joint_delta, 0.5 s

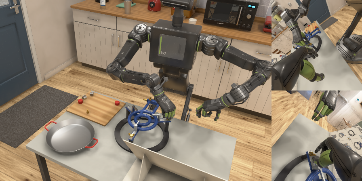R joints 59 14 -69 94 61 -67 -1, 439 95 125, 0 0 -100, 31 95 0, 7, tips 16 31 125, 16 63 126, 7 44 71, -10 40 65, -22 39 59. L joints 64 72 -69 100 117 -75 -68, 396 299 165, -5 -1 -100, -1 100 -1, 66, tips 15 -6 124, 23 -87 125, 6 -87 125, -10 -40 66, -22 -39 60. Torso joints 416. Base. Camera 1446 280 967, -78 -29 -56, -37 93 3

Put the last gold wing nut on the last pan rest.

R568552568548624418446503t499498500i499502500m500500503r500500501l500500500 L500500500500500500501501t500500500i500500500m500499500r500500500l501500500 B500500500
